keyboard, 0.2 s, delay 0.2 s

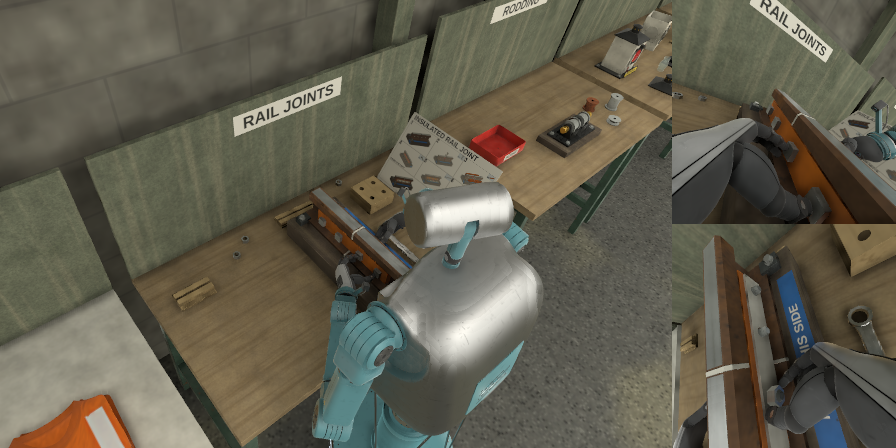R 235 1215 1031, -55 23 -80, -32 82 46, 19, tips 14 23 124, 16 69 125, 6 45 65. L 184 1215 931, 69 34 63, 67 0 -74, 71, tips 15 -4 124, 24 -90 125, 6 -90 125. Base. Camera 1329, 6 74 67, 100 -8 0

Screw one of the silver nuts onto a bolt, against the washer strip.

R> z3 thumb 0 2 0 middle 0 -2 2 L> x1
